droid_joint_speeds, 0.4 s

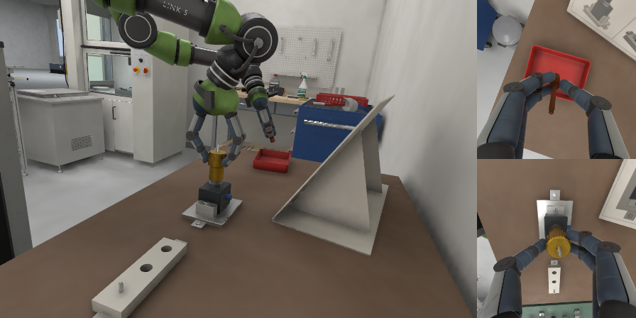R joints -29 42 34 17 -109 26, 554 76 123, 6 3 -100, 100 6 7, 27, tips 0 -22 144, 12 22 146, -12 23 147. L joints 35 18 67 46 -82 55, 593 461 107, 41 11 -91, 25 -97 0, 6, tips 0 12 145, 12 -10 146, -12 -11 146. Torso joints 829. Base. Camera 747 -446 296, -26 92 -30, 95 29 8

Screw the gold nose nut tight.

[0.13, -0.38, 0.65, 0.71, 0.60, 1.75, 0.90, 0.000, 0.000, 0.000, 0.000, 0.000, 0.000, 0.000, 0.000, 0.000, 0.00, 0.00, 0.00, 0.00, 0.00, 0.00, 1.00, 0.000, 0.000, 0.000, 0.000, 0.000, 0.000, 0.000, 0.000, 0.000, 0.000, 0.000, 0.000, 0.000]
